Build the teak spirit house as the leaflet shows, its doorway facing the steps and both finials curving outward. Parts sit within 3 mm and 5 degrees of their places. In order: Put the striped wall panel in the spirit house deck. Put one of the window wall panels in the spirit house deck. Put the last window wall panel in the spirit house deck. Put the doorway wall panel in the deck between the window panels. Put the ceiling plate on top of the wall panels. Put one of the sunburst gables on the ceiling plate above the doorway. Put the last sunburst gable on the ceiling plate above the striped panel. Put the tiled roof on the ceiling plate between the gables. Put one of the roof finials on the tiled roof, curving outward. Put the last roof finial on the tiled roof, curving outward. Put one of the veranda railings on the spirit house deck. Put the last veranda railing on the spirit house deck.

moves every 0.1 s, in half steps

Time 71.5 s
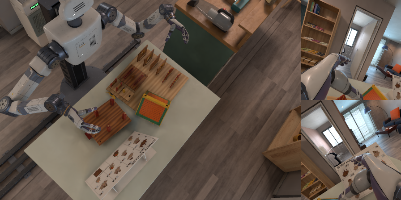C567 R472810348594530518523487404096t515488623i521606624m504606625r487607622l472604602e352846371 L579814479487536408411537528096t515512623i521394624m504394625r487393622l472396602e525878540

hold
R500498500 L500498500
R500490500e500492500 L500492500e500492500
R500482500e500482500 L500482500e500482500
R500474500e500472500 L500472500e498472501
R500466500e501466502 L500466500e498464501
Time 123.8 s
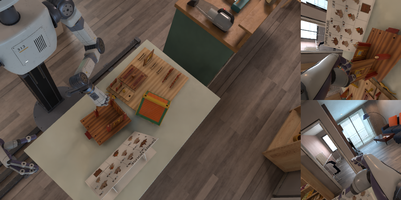C567 R425740293594530519524487404096t515488623i521606624m504606625r487607622l472604602e305775315 L477836386537584540447484583000t517459624i521443624m505446621r490460566l478461560e459822462

L501508502
L503506501
L503506501
L500508500
L497508499501500497500
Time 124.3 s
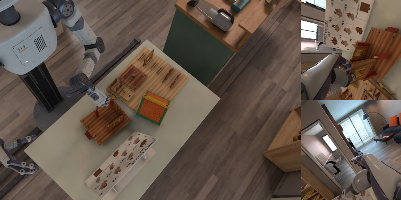C567 R425740293594530519524487404096t515488623i521606624m504606625r487607622l472604602e305775315 L477838386537584540447484583000t517459624i521443624m505446621r490460566l478461560e459822463

L494508495503500495500
L494508494505500494500
hold
L499502498
hold
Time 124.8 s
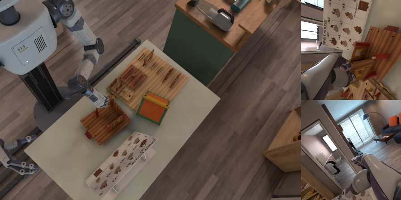C567 R425740293594530519524487404096t515488623i521606624m504606625r487607622l472604602e305775315 L476840386539582542446483583000t517460624i521443624m505446621r490460566l478461560e458822462

hold
L498514501502500499500
L498530501501500497500
L498546501
L498552501
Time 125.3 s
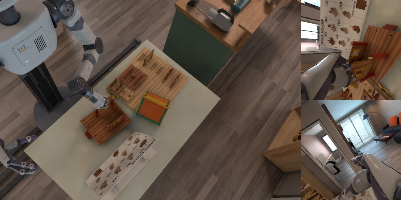C567 R425740293594530519524487404096t515488623i521606624m504606625r487607622l472604602e305775315 L476845386540581543446483583000t517460624i521443624m505446621r490460566l478461560e457823464

L498558501e497502516
L500558500
L500554500
L500546500
L500534500
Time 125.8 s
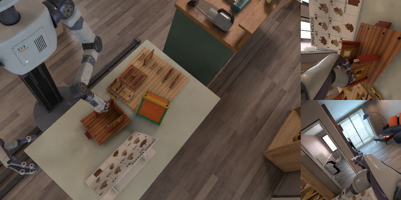C567 R425740293594530519524487404096t515488623i521606624m504606625r487607622l472604602e305775315 L476860386540581543446483583000t517460624i521443624m505446621r490460566l478461560e455824467

L500520500
L500508500
L500502500
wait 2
Lt500490496i500505498m500504498
Lt501500500i500501500m500501500
Lt500502500i500498500m500498500
L500498500t500504500i500496500m500496500
